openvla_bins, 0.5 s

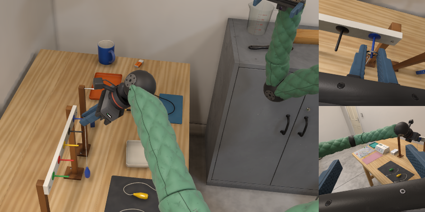R 357 -307 1227, -57 55 -61, -82 -40 40, 110. L -217 37 1160, -79 44 43, 7 -63 77, 19. Camera 1879, 7 -77 -64

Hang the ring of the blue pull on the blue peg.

128 128 128 128 128 128 255 119 131 131 128 128 128 28
